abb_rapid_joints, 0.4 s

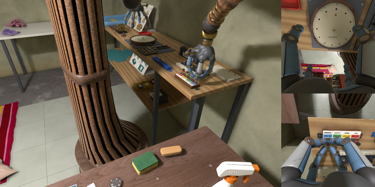R joints 84 70 -139 109 53 -56 7, 388 -408 969, -4 6 -100, 79 61 0, 22, tips 0 -21 179, 21 0 179, 0 21 179, -21 0 179. L joints -36 31 85 101 -32 -101 74, 550 460 1071, 0 0 -100, 64 -77 0, 195, tips 0 110 179, 110 0 179, 0 -110 179, -110 0 179. Torso joints 710. Base. Camera -394 -981 1447, 47 69 -55, 82 -57 0
T_ROB_R: MoveAbsJ [83.9,69.7,-138.5,109.2,52.6,-55.9,7.2], vmax, fine, tool0;
T_ROB_R: g_MoveTo 21.8;
T_ROB_R: Set_thumb [0.0,-20.6,179.3];
T_ROB_R: Set_index [20.8,-0.3,179.2];
T_ROB_R: Set_middle [0.1,20.8,179.2];
T_ROB_R: Set_ring [-20.6,-0.1,178.9];
T_ROB_L: MoveAbsJ [-36.0,31.3,85.2,100.5,-31.7,-101.5,74.4], vmax, fine, tool0;
T_ROB_L: g_MoveTo 195.4;
T_ROB_L: Set_thumb [0.0,109.7,178.8];
T_ROB_L: Set_index [109.8,0.0,178.8];
T_ROB_L: Set_middle [0.0,-109.8,178.8];
T_ROB_L: Set_ring [-109.8,0.0,178.8];
Set_torso [709.7];
Set_base [0.0,0.0,0.0];

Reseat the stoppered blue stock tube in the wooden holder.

T_ROB_R: MoveAbsJ [85.6,70.6,-139.0,115.1,48.9,-58.9,11.9], vmax, fine, tool0;
T_ROB_R: g_MoveTo 21.9;
T_ROB_R: Set_thumb [0.0,-20.2,179.3];
T_ROB_R: Set_index [20.4,-0.3,179.2];
T_ROB_R: Set_middle [0.1,20.5,179.2];
T_ROB_R: Set_ring [-20.0,0.0,179.6];
Set_base [-0.1,0.0,0.0];
